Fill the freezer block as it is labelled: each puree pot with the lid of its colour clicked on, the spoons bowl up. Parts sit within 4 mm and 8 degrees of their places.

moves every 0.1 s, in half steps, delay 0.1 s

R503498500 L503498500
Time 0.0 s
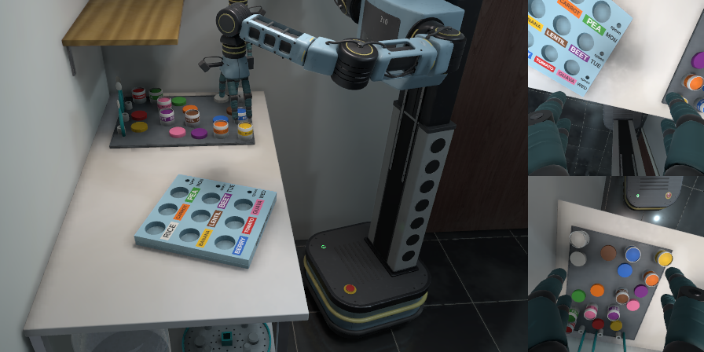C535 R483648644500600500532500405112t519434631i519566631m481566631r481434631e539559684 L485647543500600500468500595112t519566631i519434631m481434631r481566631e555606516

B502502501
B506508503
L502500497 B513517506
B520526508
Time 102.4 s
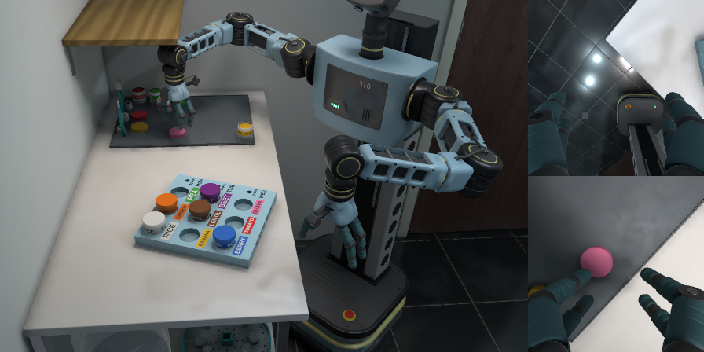C535 R435692602500600499569499428057t518464631i519536631m481537631r481464631e484637660 L541680446500600500426500567112t519566631i519434631m481434631r481566631e614642463

R488500534e509496507
R496498515
hold
hold
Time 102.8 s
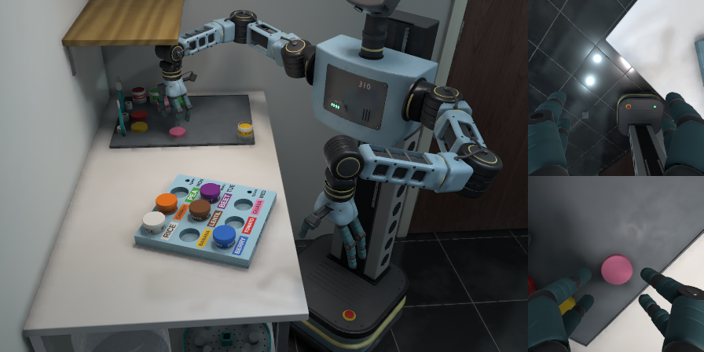C535 R433692608500600500569500428057t518464631i519536631m481537631r481464631e487636663 L541680446500600500426500567112t519566631i519434631m481434631r481566631e614642463

hold
hold
hold
hold
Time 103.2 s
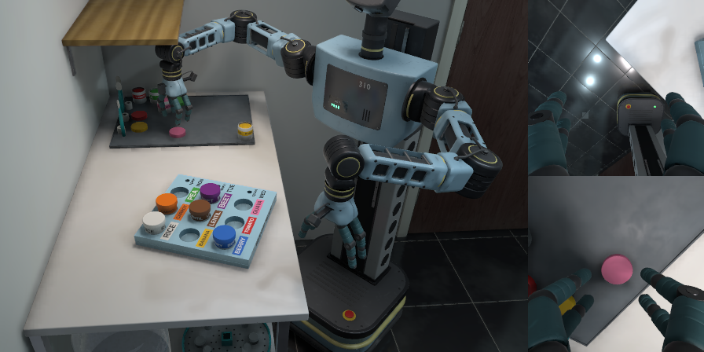C535 R433692608500600500569500428057t518464631i519536631m481537631r481464631e487636663 L541680446500600500426500567112t519566631i519434631m481434631r481566631e614642463

R504500498
hold
hold
R503498500
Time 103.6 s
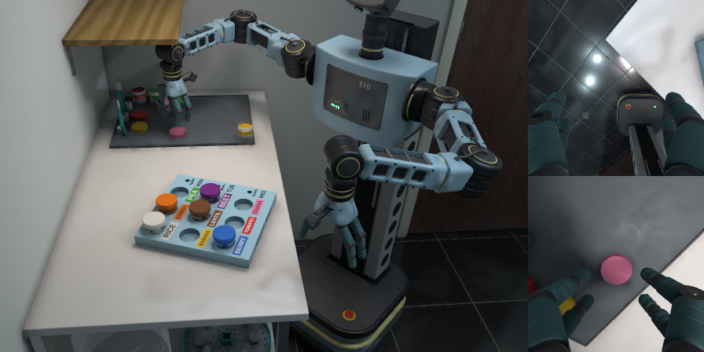C535 R433692608500600500569500428057t518464631i519536631m481537631r481464631e487636663 L541680446500600500426500567112t519566631i519434631m481434631r481566631e614642463

hold
hold
R503506500
R503518500
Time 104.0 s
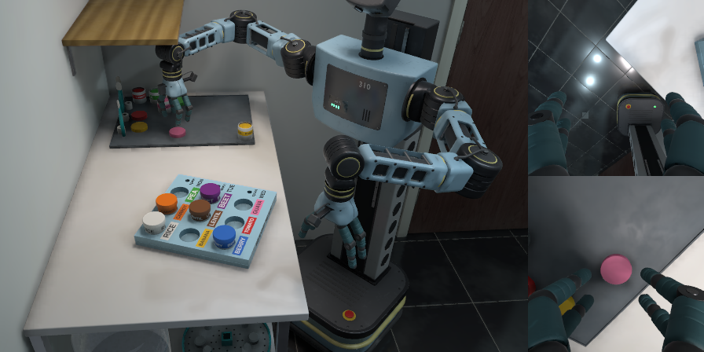C535 R433692608500600500569500428057t518464631i519536631m481537631r481464631e487636663 L541680446500600500426500567112t519566631i519434631m481434631r481566631e614642463

R504540501
R504556501
R503560500
R503554500
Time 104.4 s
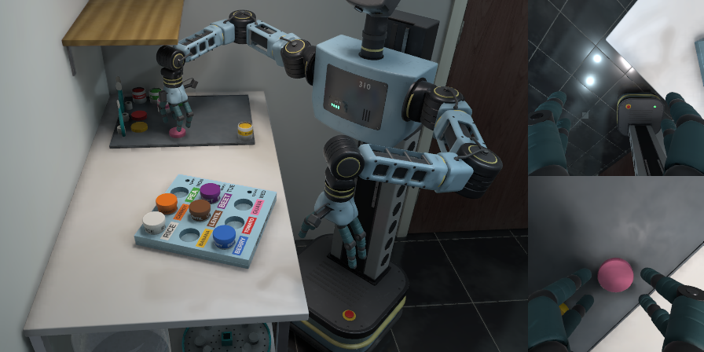C535 R433700608500600500569500428057t518464631i519536631m481537631r481464631e487636663 L541680446500600500426500567112t519566631i519434631m481434631r481566631e614642463

R503540500
R504526501
R502514501
hold
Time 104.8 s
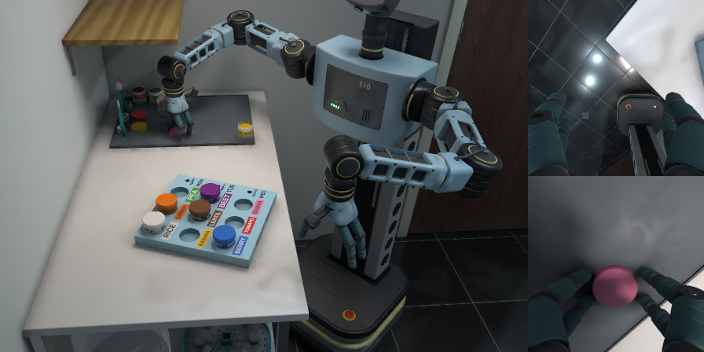C535 R433706608500600500569500428057t518464631i519536631m481537631r481464631e486636662 L541680446500600500426500567112t519566631i519434631m481434631r481566631e614642463

R502504501
hold
hold
Rt500512500i500488500m500488500r500512500
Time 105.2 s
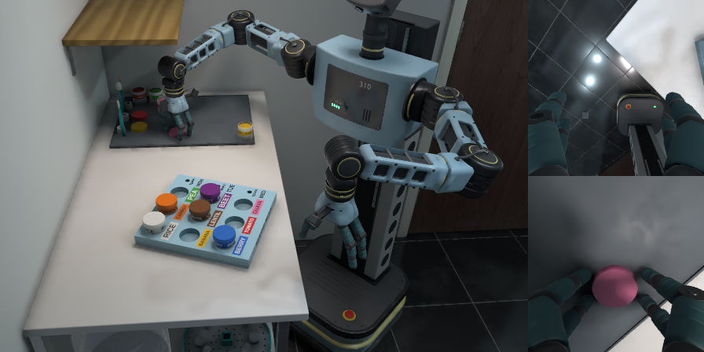C535 R433706608500600500569500428057t518464631i519536631m481536631r481463631e486636662 L542680446500600500426500567112t519566631i519434631m481434631r481566631e614642463

hold
Rt500512500i500488500m500488500r500512500
Rt500501500i500497500m500496500r500504500
Rt500503499i500491498m500490498r500507498
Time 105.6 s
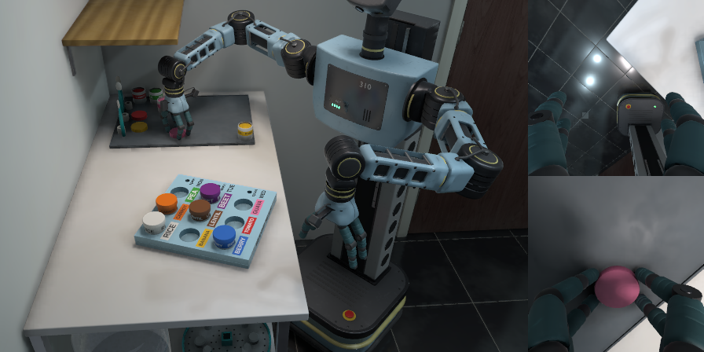C535 R433706608500600500569500428041t518473631i519530631m481531632r481471631e486636662 L542680446500600500426500567112t519566631i519434631m481434631r481566631e614642463

Rt500507498i500486497m500484497r500512497
Rt500509498i500485496m500483496r500514497
Rt500508498m500484496r500513497
hold
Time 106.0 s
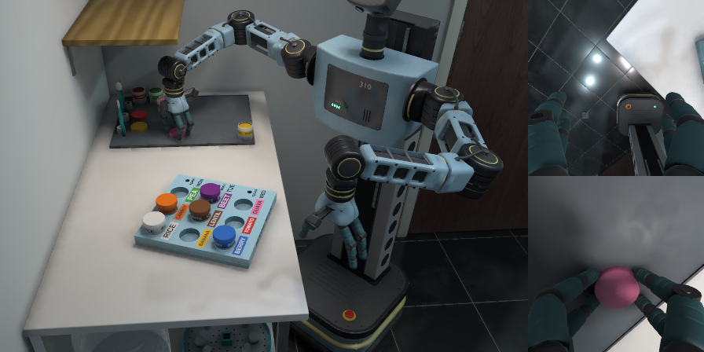C535 R433706608500600499569500428038t519474630i519528631m481530631r481472631e486636662 L542680446500600500426500567112t519566631i519434631m481434631r481566631e614642463

Ri500487497
hold
hold
hold
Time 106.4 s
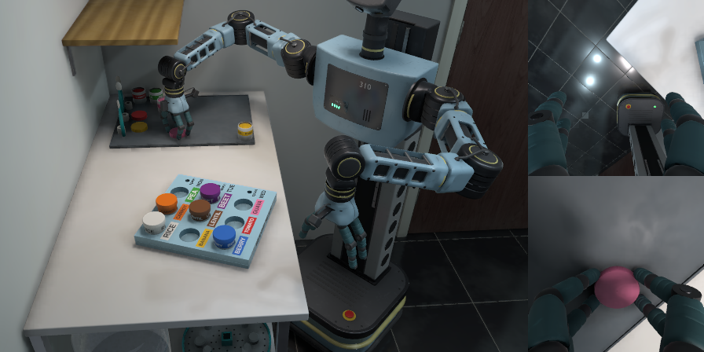C535 R433706608500600500569500428038t519474630i519528631m481530631r481472631e486636662 L542680446500600500426500567112t519566631i519434631m481434631r481566631e614642463

Re497516500
Re499526502
hold
hold
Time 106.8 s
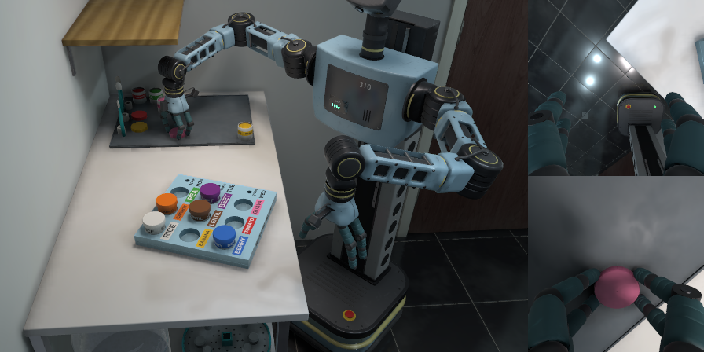C535 R433706608500600500569500428038t519474630i519528631m481530631r481472631e486638662 L542680446500600500426500567112t519566631i519434631m481434631r481566631e614642463

hold
hold
hold
hold
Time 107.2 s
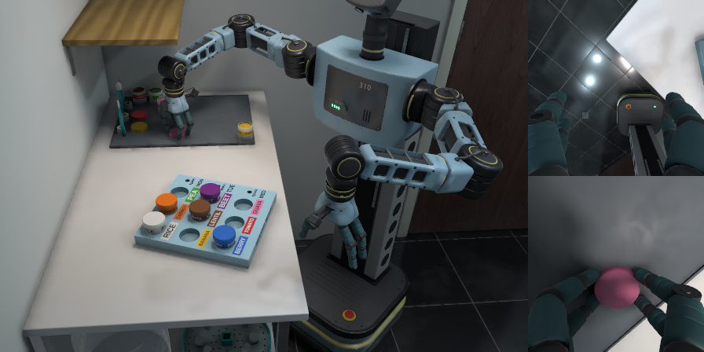C535 R433706608500600500569500428038t519474630i519528631m481530631r481472631e486639662 L542680446500600500426500567112t519566631i519434631m481434631r481566631e614643463

hold
hold
R499490504
R497472510
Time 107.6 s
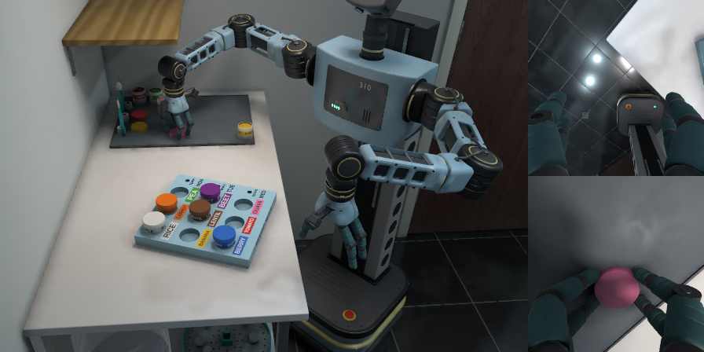C535 R433706608500600500569500428038t519474630i519528631m481530631r481472631e486639662 L542680446500600500426500567112t519566631i519434631m481434631r481566631e614643463

R491450528
R482434549
R471432576
R461438599
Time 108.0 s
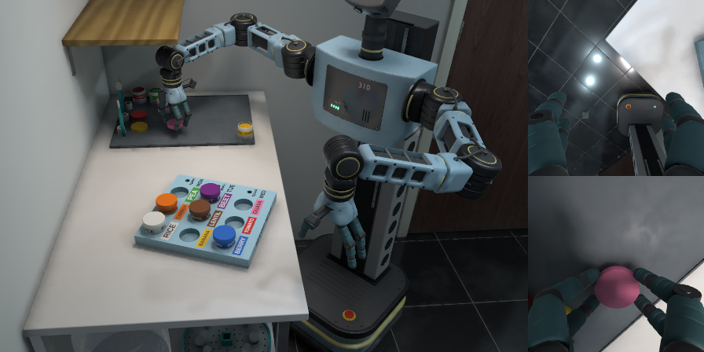C535 R431698613500600500569500428038t519474630i519528631m481530631r481472631e488639664 L541680446500600500426500567112t519566631i519434631m481434631r481566631e614643463

R454456614
R451472621
R451488621503500500500e503504502
R453494615
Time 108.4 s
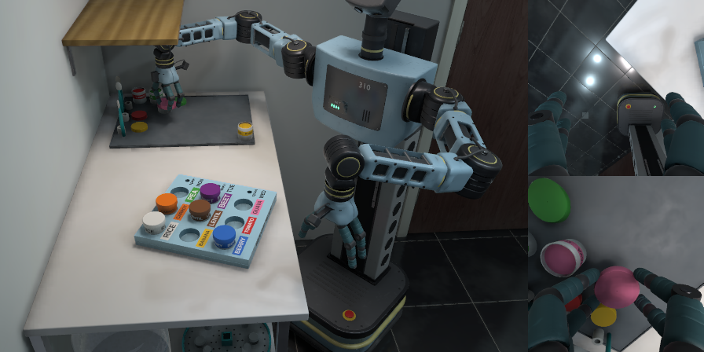C535 R423691632500600499569499428038t519474630i519528631m481530631r481472631e491637666 L541680446500600500426500567112t519566631i519434631m481434631r481566631e614643463

R463498593
R474498566
R487500536
hold
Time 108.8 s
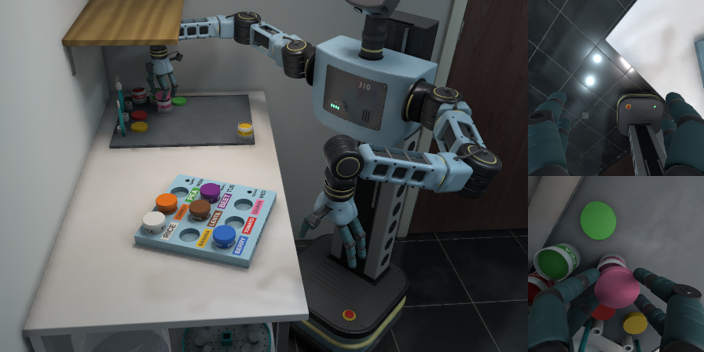C535 R416691647501600500569499428038t519474630i519528631m481530631r481472631e490638666 L541680446500600500426500567112t519566631i519434631m481434631r481566631e614643463

hold
hold
R504508501t500509498i500484496m500482496r500515496
R506516502t500511497i500481495m500479494r500519495
